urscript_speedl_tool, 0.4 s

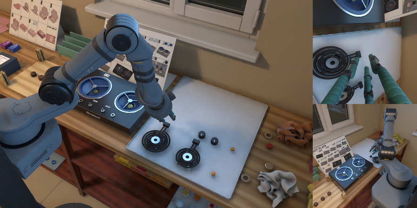R 54 883 820, 26 86 44, -11 -42 90, 38. Base. Camera 982, 0 70 71, 100 -1 0

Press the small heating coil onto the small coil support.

speedl(in_tool([-0.130, -0.153, -0.009, -0.04, -0.02, 0.70]), a=5)
rq_move(179)
set_base([0.000, 0.000, 0.000])
